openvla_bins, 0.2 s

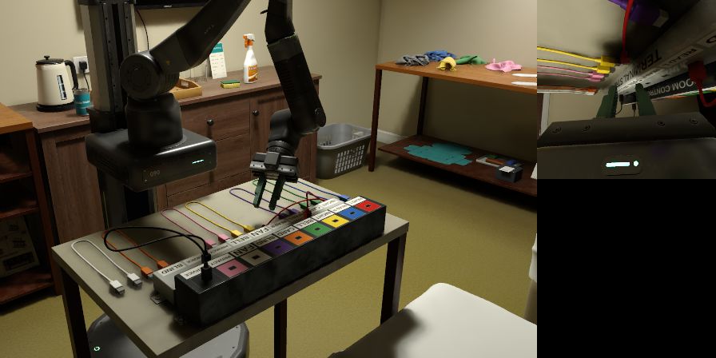R -8 56 1169, -27 86 -43, 94 13 -32, 28. Base. Camera 566, 0 -93 -38

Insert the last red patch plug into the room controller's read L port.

129 150 135 139 136 127 64 128 128 128
